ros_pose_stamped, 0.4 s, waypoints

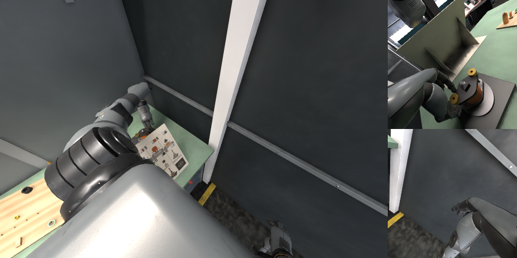R 293 -196 834, 1 1 -100, 100 0 1, 96, tips 17 -13 122, 29 106 123, 6 107 125, -18 107 121. L 326 618 899, -1 -6 -100, 38 92 -6, 17, tips 17 -24 123, 26 -69 125, 6 -44 75, -13 -40 66. Base. Head 40 52. Camera 108 49 1543, 48 40 -78, 64 -77 0
right_pose: {position: {x: 0.2935, y: -0.1964, z: 0.8343}, orientation: {x: -0.707, y: -0.707, z: -0.005, w: 0.000}}
right_gripper: {position: 0.0960}
right_thumb: {thumb_x: 0.0168, thumb_y: -0.0128, thumb_z: 0.1219}
right_index: {index_x: 0.0291, index_y: 0.1060, index_z: 0.1235}
right_middle: {middle_x: 0.0056, middle_y: 0.1070, middle_z: 0.1246}
right_ring: {ring_x: -0.0180, ring_y: 0.1068, ring_z: 0.1211}
left_pose: {position: {x: 0.3257, y: 0.6178, z: 0.8989}, orientation: {x: 0.192, y: 0.981, z: -0.032, w: 0.001}}
left_gripper: {position: 0.0167}
left_thumb: {thumb_x: 0.0170, thumb_y: -0.0235, thumb_z: 0.1233}
left_index: {index_x: 0.0256, index_y: -0.0695, index_z: 0.1247}
left_middle: {middle_x: 0.0056, middle_y: -0.0440, middle_z: 0.0747}
left_ring: {ring_x: -0.0131, ring_y: -0.0401, ring_z: 0.0664}
base: {forward: 0.0000, left: 0.0000, turn_left: 0.000}
head: {pan: 0.698, tilt: 0.900}

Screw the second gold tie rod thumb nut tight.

right_pose: {position: {x: 0.2933, y: -0.1965, z: 0.8343}, orientation: {x: -0.707, y: -0.707, z: 0.000, w: 0.000}}
right_thumb: {thumb_x: 0.0168, thumb_y: -0.0127, thumb_z: 0.1219}
right_index: {index_x: 0.0291, index_y: 0.1059, index_z: 0.1235}
left_pose: {position: {x: 0.3271, y: 0.6188, z: 0.8980}, orientation: {x: -0.096, y: 0.995, z: -0.029, w: 0.013}}
left_gripper: {position: 0.0170}
left_thumb: {thumb_x: 0.0172, thumb_y: -0.0238, thumb_z: 0.1233}
left_index: {index_x: 0.0252, index_y: -0.0701, index_z: 0.1247}
left_middle: {middle_x: 0.0056, middle_y: -0.0441, middle_z: 0.0743}
left_ring: {ring_x: -0.0133, ring_y: -0.0401, ring_z: 0.0665}
base: {forward: 0.0000, left: 0.0000, turn_left: -0.001}
